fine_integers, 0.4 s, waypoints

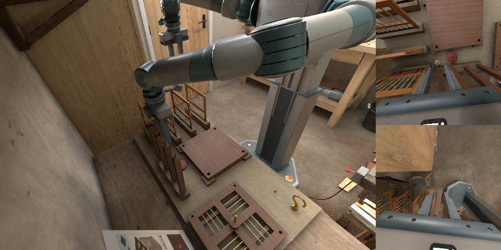R 472 -284 267, 1 0 -100, -100 -8 -1, 32. L 704 27 143, 0 0 -100, -7 100 0, 40. Base. Camera 826 526 623, -31 -69 -65, -87 48 -9
47216,-28402,26694,-23012,21319,-46,3215,70399,2724,14316,1040,-31396,1,4024,0,0,0

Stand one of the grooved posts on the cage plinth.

47220,-28412,26690,-23014,21315,-42,3215,74558,3229,14280,1029,-31376,-14,4024,18,15,3
